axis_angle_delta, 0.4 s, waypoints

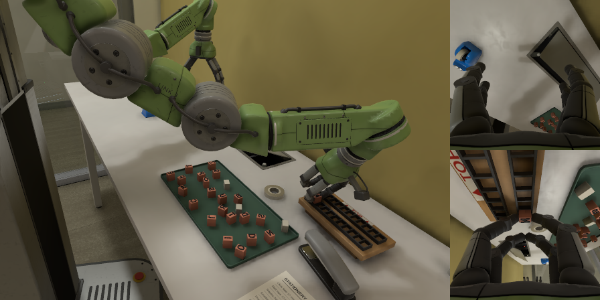R 601 -159 68, -11 45 -88, -97 -24 0, 18, tips 18 -17 146, 18 18 147, -18 7 143, -18 -7 143. L 409 421 162, 0 0 -100, 86 -50 0, 126, tips 18 74 147, 18 -74 147, -18 -74 147, -18 74 147. Base. Camera 233 -716 504, 21 85 -48, 98 -21 6

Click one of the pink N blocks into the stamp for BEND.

right position: -0.1 0.0 0.6; rotation: -0.10 -0.21 0.97 0.5; gripper: 2.5; thumb: 0.0 -0.4 0.0; index: 0.0 0.3 -0.1; middle: 0.0 0.7 0.1; ring: 0.0 -0.7 0.1
left position: 0.0 0.0 -0.1; rotation: -0.94 -0.35 0.04 0.4
base: 0.0 0.0 0.0
